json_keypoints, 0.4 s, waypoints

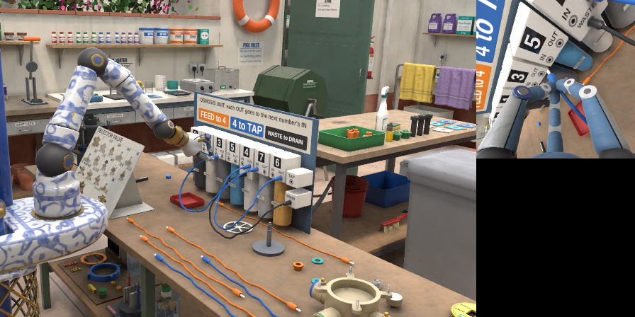R 658 10 226, 85 6 -52, -52 -4 -85, 2, tips 0 -7 145, 9 4 147, -9 4 147. Base. Camera -475 -1553 741, 61 75 -26, 78 -62 4
{"arm": {"points": [555.9, 2.4, 288.3, 663.8, 10.3, 235.1, 652.1, 9.5, 216.1], "thumb": [0.0, -7.1, 145.1], "index": [9.4, 3.8, 146.7], "middle": [-9.5, 3.6, 146.9]}, "base": [0.0, 0.0, 0.000]}

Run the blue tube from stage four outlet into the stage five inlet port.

{"arm": {"points": [563.8, -8.8, 276.6, 671.8, -1.0, 223.9, 661.6, -1.8, 206.7], "thumb": [0.0, -5.0, 144.2], "index": [2.0, 1.5, 142.7], "middle": [-1.6, 0.8, 143.0]}}
